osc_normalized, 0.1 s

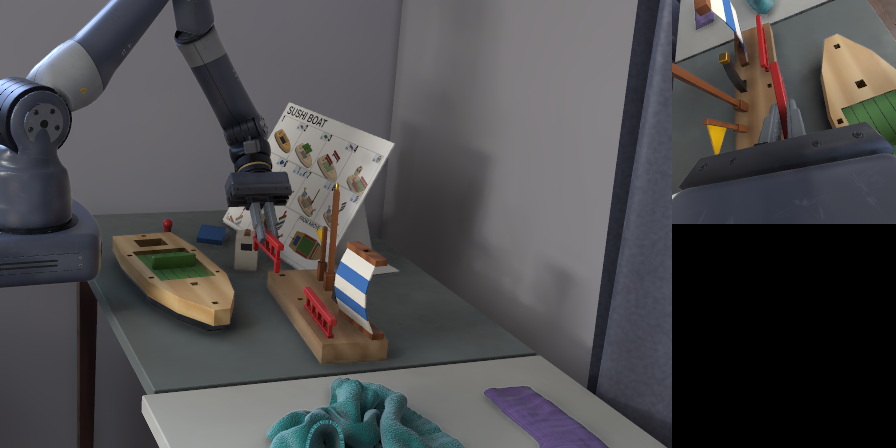R 472 -36 121, -6 -73 -68, -100 8 0, 11. Base. Camera -253 -1737 689, 43 86 -28, 90 -43 8

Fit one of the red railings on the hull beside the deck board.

[-0.089, 0.096, 0.019, -0.002, -0.001, 0.034, 1.00, 0.000, 0.000, 0.000]
